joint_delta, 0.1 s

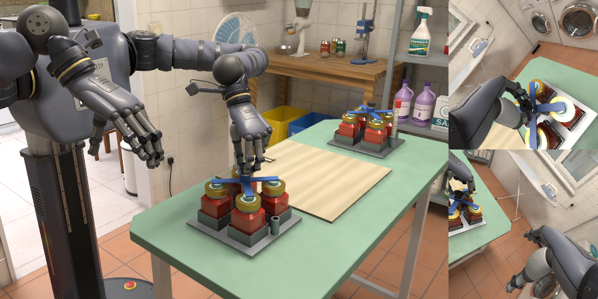R joints 77 59 -48 120 -103 91 -145, 489 -225 287, 1 0 -100, 94 34 0, 96, tips 15 -12 123, 21 106 124, 4 106 125, -13 107 122, -28 104 102. L joints 82 41 -80 115 59 -72 50, 528 83 156, 0 1 -100, -90 43 1, 22, tips 17 -28 124, 24 -65 125, 6 -65 125, -10 -43 56, -22 -41 51. Torso joints 690. Base. Camera 990 -634 557, -54 74 -39, 81 59 -1

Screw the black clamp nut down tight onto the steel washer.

R500500500499500500499500 L502526500442665615181485t501483495i499510498m500508497r500500500l500500500 B500500500
